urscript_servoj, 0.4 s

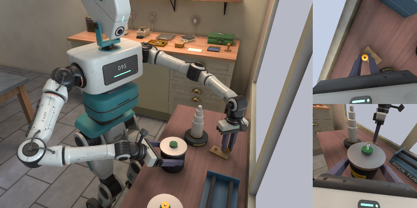R joints 49 50 -74 109 -93 24 -31, 469 -11 70, 31 83 -47, 94 -35 0, 109. L joints 78 19 -78 45 -104 87 -7, 623 215 37, 0 0 -100, -53 -85 0, 24. Torso joints 351. Base. Camera 888 -587 779, -57 63 -53, 74 67 0
servoj([0.8590, 0.8686, -1.2991, 1.9046, -1.6149, 0.4158, -0.5324]) # right
rq_move(37) # right
servoj([1.3577, 0.3317, -1.3689, 0.7842, -1.8071, 1.5223, -0.1261]) # left
rq_move(207) # left
set_torso([0.351])
set_base([0.000, 0.000, 0.0000])

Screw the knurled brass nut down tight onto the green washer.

servoj([0.8589, 0.8678, -1.2990, 1.9030, -1.6130, 0.4161, -0.5343]) # right
rq_move(47) # right
servoj([1.4328, 0.3678, -1.3424, 1.0384, -1.7715, 1.6634, 0.1472]) # left
rq_move(216) # left
set_base([0.000, 0.000, 0.0003])
